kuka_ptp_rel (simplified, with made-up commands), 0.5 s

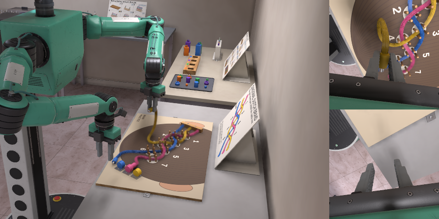R joints 84 68 -106 133 -107 76 -4, 396 -293 149, 0 0 -100, 95 -32 0, 38. L joints 88 36 -105 116 81 -76 -34, 485 117 166, 1 0 -100, 90 -43 1, 17. Torso joints 731. Base. Camera 783 -1389 882, -14 89 -42, 98 18 5

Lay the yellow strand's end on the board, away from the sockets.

R: PTP_REL {A1 -0.09, A2 -0.08, A3 -0.06, A4 -0.10, A5 -0.10, A6 -0.09, A7 0.01}
L: PTP_REL {A1 -5.95, A2 7.09, A3 -6.06, A4 5.48, A5 -10.86, A6 5.28, A7 3.61}
L: GRIP(0.3)
SET_torso({t1 0.9})
